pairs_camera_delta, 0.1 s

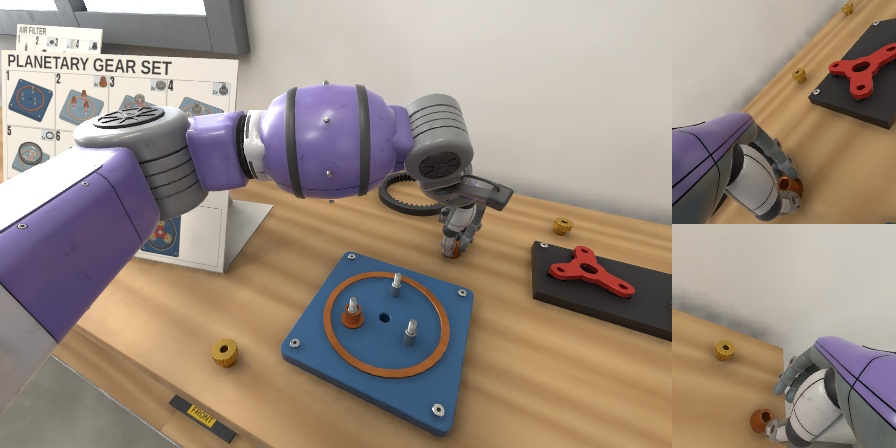R 669 71 369, 0 81 59, 73 -40 55, 28, tips 15 25 125, 24 68 126, 6 68 125, -10 40 66. L 189 32 489, -1 80 59, -73 40 -55, 13, tips 15 -30 124, 24 -56 126, 7 -59 125, -10 -40 66. Base. Head 26 36. Camera 335, 0 -80 -59

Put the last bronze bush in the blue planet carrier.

R: position x=+0 y=+0 z=+0 grip=+1 thumb thumb_x=+0 thumb_y=+0 thumb_z=+0 ring ring_x=+0 ring_y=+0 ring_z=+0 | L: position x=+0 y=-5 z=-4 grip=-13 thumb thumb_x=+1 thumb_y=-9 thumb_z=-2 index index_x=-1 index_y=+2 index_z=-1 middle middle_x=+0 middle_y=+2 middle_z=-1 ring ring_x=+0 ring_y=+0 ring_z=-3 | base forward=+0 left=+0 turn_left=+0.0
